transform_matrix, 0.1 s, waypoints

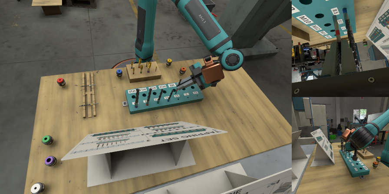R 477 -63 117, -20 -76 -62, 97 -26 0, 5. Camera 751 -438 627, -46 33 -83, 45 89 11
matrix: 0.161 0.966 -0.200 0.477 0.602 -0.257 -0.756 -0.063 -0.782 0.001 -0.624 0.117; gripper: 0.005

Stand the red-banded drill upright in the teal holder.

matrix: 0.149 0.964 -0.219 0.499 0.533 -0.265 -0.804 -0.045 -0.833 0.003 -0.553 0.094; gripper: 0.000
